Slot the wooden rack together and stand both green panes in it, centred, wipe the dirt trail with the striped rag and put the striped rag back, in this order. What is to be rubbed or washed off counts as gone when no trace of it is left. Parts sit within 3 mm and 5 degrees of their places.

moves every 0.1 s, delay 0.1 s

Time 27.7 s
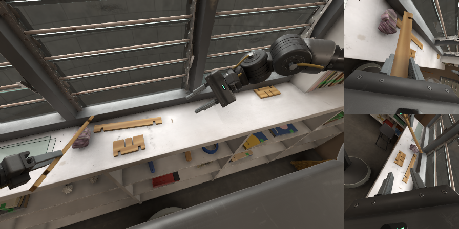C551 R517592335419557484445437554045e630544318 L405618301542565564574435517039e342554207

L547502512507515495500e497500543
R499501500 L557502517508518494500
R493506500 L561502520509520493500
R485512498 L563503521508522492500
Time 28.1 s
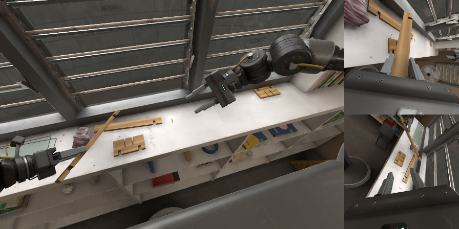C551 R516592335419557485445437554045e630544318 L425619307560555558570429494039e341554224

R472520494 L562502522508523492500
R461526492 L562502521509524491500e522517570
R458529492 L558502520508523491500e526516565
R459528492 L554503519507523491500e530517560
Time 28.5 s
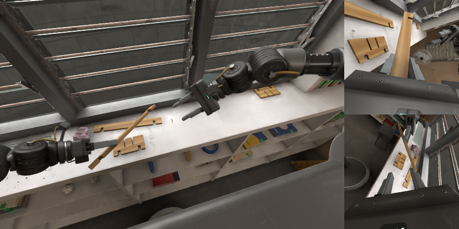C551 R504601332419557484445437554045e622547326 L451620315583540539554424464039e347560252

R469522493 L542502514505518493500e526513545
R479515495 L530501507504512495500
R490507497 L515500501502506497500
hold
